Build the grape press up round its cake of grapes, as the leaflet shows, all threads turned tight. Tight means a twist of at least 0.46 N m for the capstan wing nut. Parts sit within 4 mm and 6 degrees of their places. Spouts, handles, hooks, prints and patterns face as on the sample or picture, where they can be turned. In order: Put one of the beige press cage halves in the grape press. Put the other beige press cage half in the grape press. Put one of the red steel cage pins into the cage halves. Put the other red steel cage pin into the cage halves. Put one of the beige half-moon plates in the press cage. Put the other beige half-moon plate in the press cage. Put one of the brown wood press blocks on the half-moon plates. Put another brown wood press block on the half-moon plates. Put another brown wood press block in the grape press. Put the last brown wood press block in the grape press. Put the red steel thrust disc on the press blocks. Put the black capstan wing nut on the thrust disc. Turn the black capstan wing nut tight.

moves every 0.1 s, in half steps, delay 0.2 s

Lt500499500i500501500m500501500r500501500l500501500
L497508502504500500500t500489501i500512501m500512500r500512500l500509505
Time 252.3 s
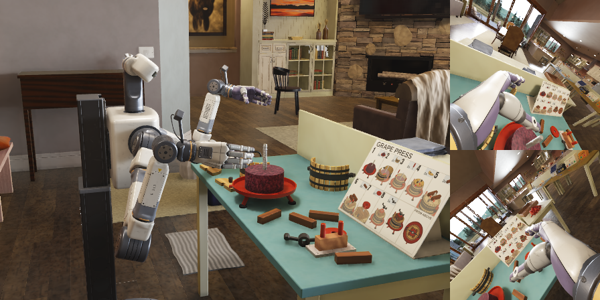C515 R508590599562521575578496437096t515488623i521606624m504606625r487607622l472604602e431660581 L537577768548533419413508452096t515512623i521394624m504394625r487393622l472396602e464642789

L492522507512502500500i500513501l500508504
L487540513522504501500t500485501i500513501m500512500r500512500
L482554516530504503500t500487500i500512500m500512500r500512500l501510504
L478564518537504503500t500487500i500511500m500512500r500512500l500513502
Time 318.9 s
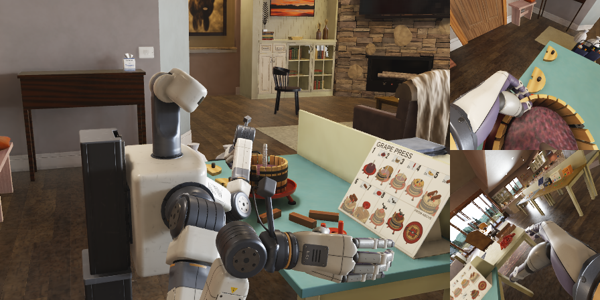C515 R558590442563521575577496437096t515488623i521606624m504606625r487607622l472604602e481660423 L518639732543573553588478459005t515464624i521445625m503443625r487445622l473447609e508650631

hold
hold
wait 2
L500500500500502500500
L498500501
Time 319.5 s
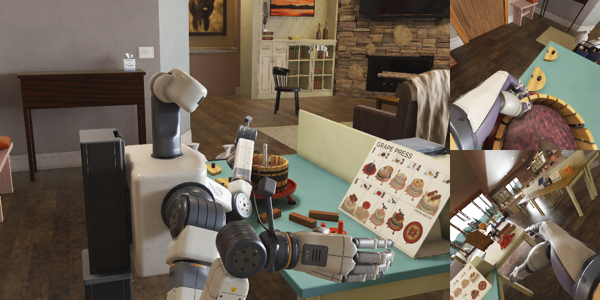C515 R558590442563521575577496437096t515488623i521606624m504606625r487607622l472604602e481660423 L519639732543573554589478460005t515464624i521445625m503443625r487445622l473447609e509650630

hold
hold
hold
hold
hold
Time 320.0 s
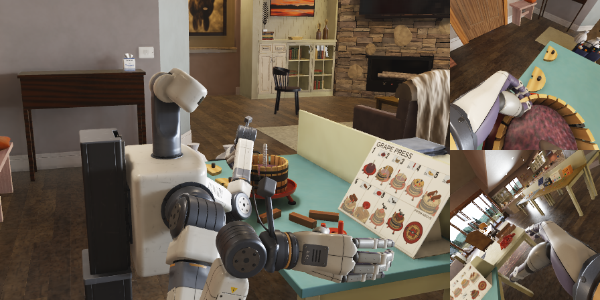C515 R558590442563521575577496437096t515488623i521606624m504606625r487607622l472604602e481660423 L519639732543573554589478459005t515464624i521445625m503444625r487446622l473447609e508650631

Lt501490497i500505498m501503499r500502499
Lt500501500i500501500m500501500r500501500
Lt500502500i500498500m500498500r500498500l500498500
Lt500503500i500496500m499495500r500495500l500495500
Lt500508500i500488500m500490500r500488500l500485500
Lt500509500m500490500r501490499
Lt500505500i500493500m501494500r501491499l499490500
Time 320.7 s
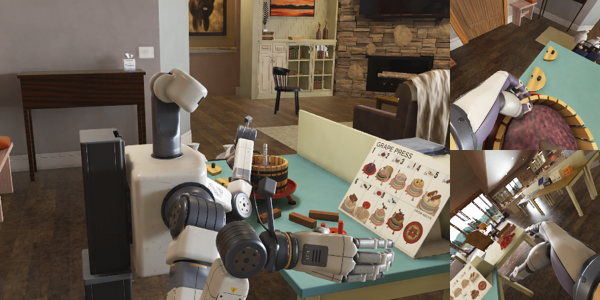C515 R558590442563521575577496437096t515488623i521606624m504606625r487607622l472604602e481660423 L519639732543573554588478459012t515468625i521442625m503440625r487442622l473443609e508650631

Ll500496500
Lt500499500r500498500l500498500
hold
hold
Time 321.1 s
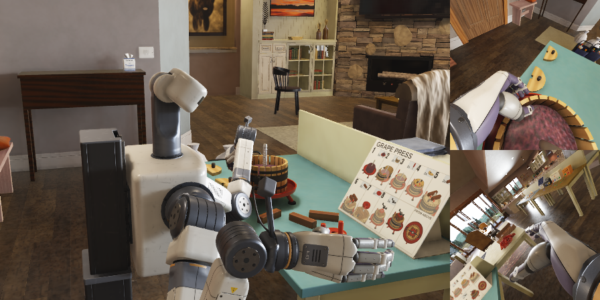C515 R558590442563521575577496437096t515488623i521606624m504606625r487607622l472604602e481660423 L519639732543573554588478459027t515474625i521433625m504433625r488432621l473430609e508650631

hold
L500484500
L500464500
L500440500
L500426500e510460529
L500414500
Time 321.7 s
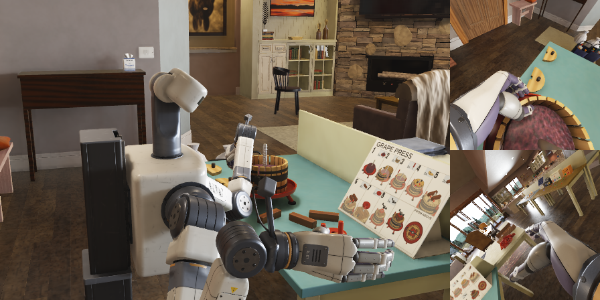C515 R558590442563521575577496437096t515488623i521606624m504606625r487607622l472604602e481660423 L519634732543572554588478459027t515474625i521433625m504433625r488432621l473430609e510647633

L498412501
L500428500
L500450500
L501474502
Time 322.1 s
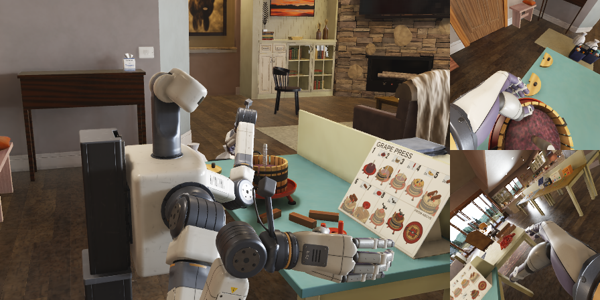C515 R558590442563521575577496437096t515488623i521606624m504606625r487607622l472604602e481660423 L519617732543573554588478459027t515474625i521433625m504433625r488432621l473430609e513636638

hold
L500500500
hold
hold
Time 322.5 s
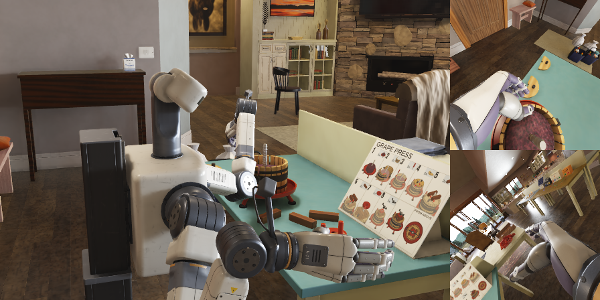C515 R558590442563521575577496437096t515488623i521606624m504606625r487607622l472604602e481660423 L519613732543573554588478459027t515474625i521433625m504433625r488432621l473430609e513634640

B500502500
B500507500
B500515500
B500523500
B500530500
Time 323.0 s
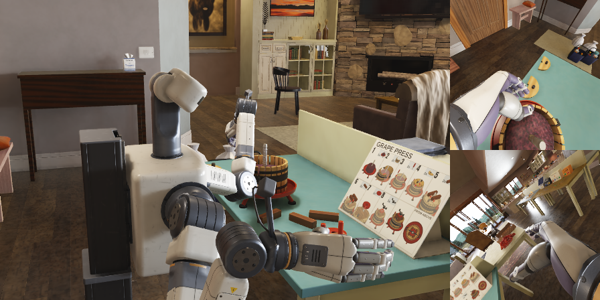C515 R558590443563521575577496437096t515488623i521606624m504606625r487607622l472604602e480660426 L519612733543572554588478459027t515474625i521433625m504433625r488432621l473430609e512634642

B499537500
B499544499
B501551499
B500556500
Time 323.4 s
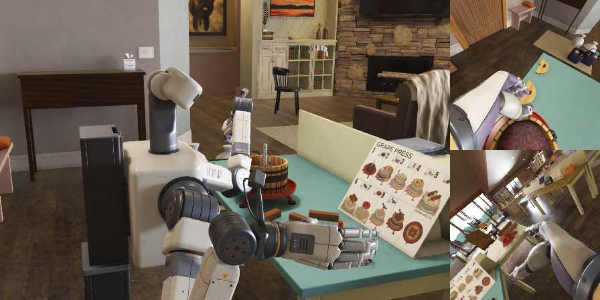C515 R553590456562521575577496437096t515488623i521606624m504606625r487607622l472604602e475660441 L514613747543573554588478459027t515474625i521433625m504433625r488432621l473430609e508634657

B499560500
B500563500
B500566500
B500569499
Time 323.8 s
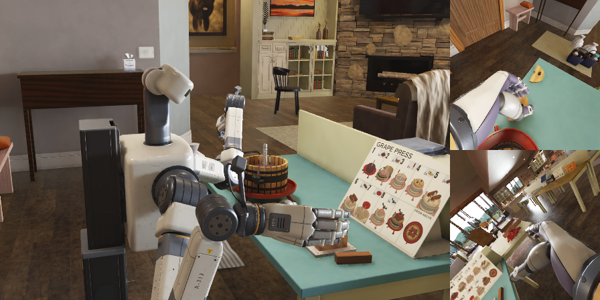C515 R545590481563521575577496437096t515488623i521606624m504606625r487607622l472604602e467660466 L507613771543573554588478459027t515474625i521433625m504433625r488432621l473430609e500634682

B500571499
B500571500
B499569500
B499567499
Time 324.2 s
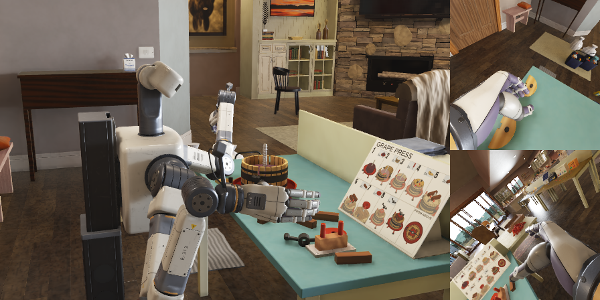C515 R536590510563521575577496437096t515488623i521606624m504606625r487607622l472604602e457660495 L498613800543573553588478459027t515474625i521433625m504433625r488432621l473430609e491634712

B500566499
B500563500
B500560500
B500554500
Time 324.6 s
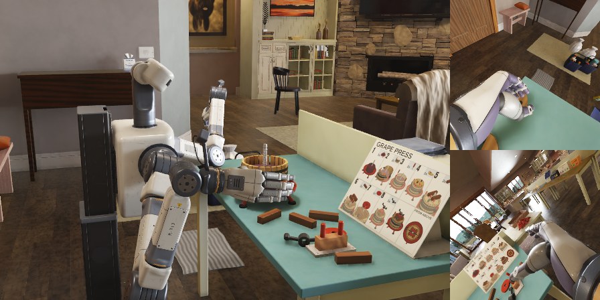C515 R527590538563521575577496436096t515488623i521606624m504606625r487607622l472604602e448660523 L489613828543573553588478459027t515474625i521433625m504433625r488432621l473430609e482634739

B499549500
B499544500
B500538499
B500531499
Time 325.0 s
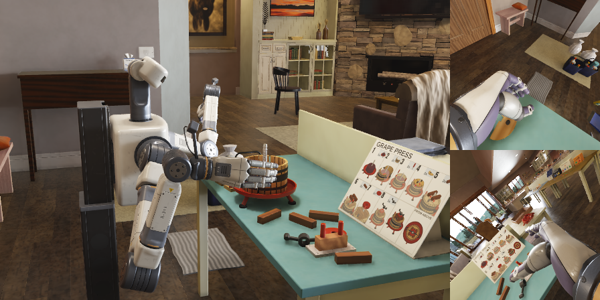C515 R520590560563521575577496436096t515488623i521606624m504606625r487607622l472604602e442660544 L482613851543573553588478459027t515474625i521433625m504433625r488432621l473430609e475634760

B500523500
B500515500
B500507500
B500502504
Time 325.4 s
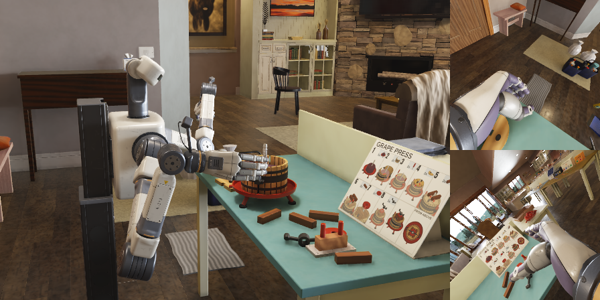C515 R516590573563521575577496436096t515488623i521606624m504606625r487607622l472604602e438660555 L478613863544573553588478459027t515474625i521433625m504433625r488432621l473430609e472634771

B500500513
B500500524
B500500536
B500500547
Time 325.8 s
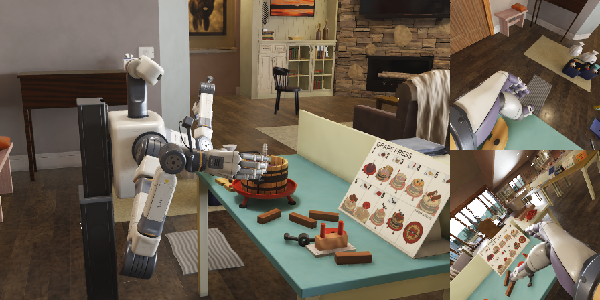C515 R518590575561521576579496438096t515488623i521606624m504606625r487607622l472604602e442660556 L473613865542573555589478461027t515474625i521433625m504433625r488432621l473430609e468634773

B500500556
B500500564
B500500571
B500501574
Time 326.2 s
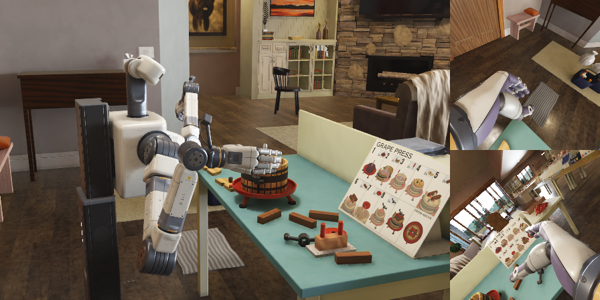C515 R530590593549521585587496451096t515488623i521606624m504606625r487607622l472604602e460660563 L442613872533573560594478475027t515474625i521433625m504433625r488432621l473430609e449634781

B500501575
B500500575
B500499573
B500500570
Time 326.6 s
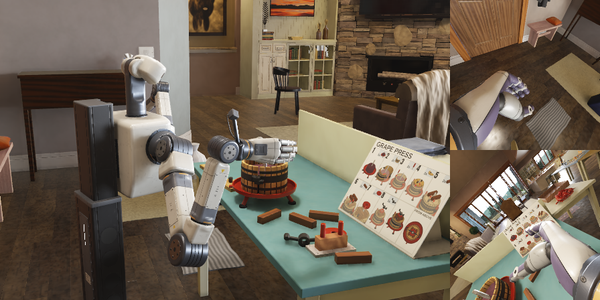C515 R543590622528521594596496472096t515488623i521606624m504606625r487607622l472604602e481660577 L394613874519573566597478497027t515474625i521433625m504433625r488432621l473430609e421634787

B500500562
B500500554
B500500544
L502498499500500500500 B500500534
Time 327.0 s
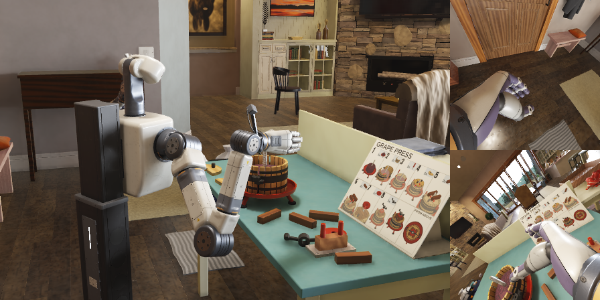C515 R549590650508521597600496492096t515488623i521606624m504606625r487607622l472604602e497660592 L351613866505573569596478516027t515474625i521433625m504433625r488432621l473430609e397634787

B500500522
B500500510
hold
hold
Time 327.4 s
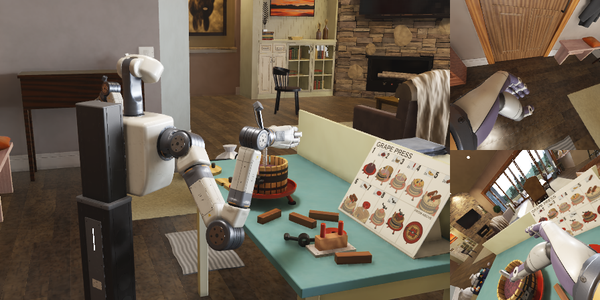C515 R549590662499521598600496501096t515488623i521606624m504606625r487607622l472604602e502660599 L333613860499573569594477525027t515474625i521433625m504433625r488432621l473430609e388634785

hold
hold
hold
hold
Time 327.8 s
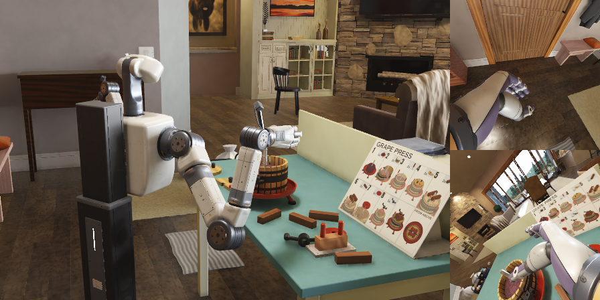C515 R549590662500521598600496501096t515488623i521606624m504606625r487607622l472604602e502660598 L333613860499573569594478525027t515474625i521433625m504433625r488432621l473430609e388634785

Ri498500500m500487500r500495501
Ri496500500m500461491r500472499l501485506
Ri495500500m501443468r501440477l505454502
Rm502453454r502441452l507437478
Ri498500500m502477460r505466447l506452454
Rr503492467l504481457
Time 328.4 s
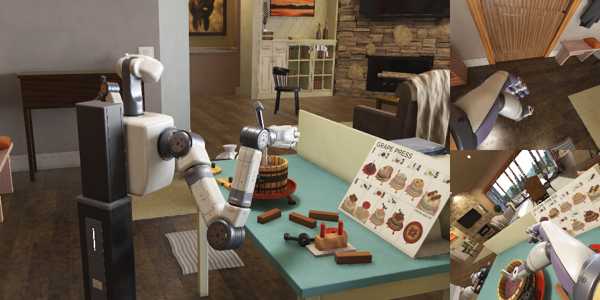C515 R549590662500521598600496501077t515488623i517605624m505556606r485559611l473572609e502660598 L333613860499573569594478525027t515474625i521433625m504433625r488432621l473430609e388634785

Rm501499492r500499492l500500479
Rr500500498l501500496
R506502499498500497500t500509501i500491501r499500498l501500497
R521506496490500492500t500512501i500489501
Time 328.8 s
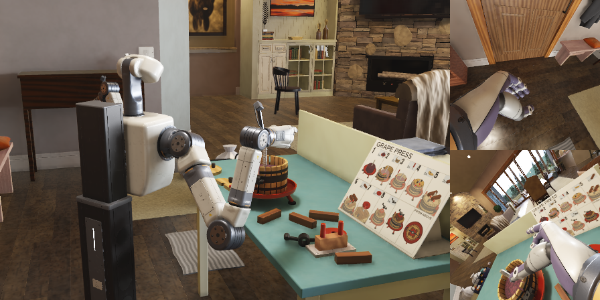C515 R549590662500521598600496501072t515488623i516605624m506544575r491539569l478539562e502660598 L333613860499573569594478525027t515474625i521433625m504433625r488432621l473430609e388634785

R538510493485500486500t500514501i500487501
R555516490478500478500t500512500i500487500
R565520488473500474500t500513500i500486500
R569522486469500472500t500513500i500488500
